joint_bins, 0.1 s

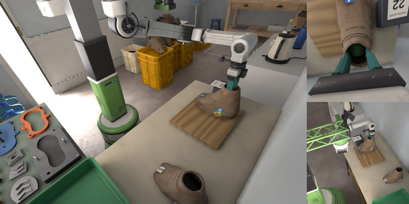R joints -77 71 84 81 -69 -93 -2, 776 296 204, 1 2 -100, 1 100 2, 46. Torso joints 541. Base. Camera 987 -451 701, -58 51 -63, 71 70 -9

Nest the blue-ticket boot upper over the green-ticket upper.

128 128 128 128 128 128 128 98 128 128 128 128
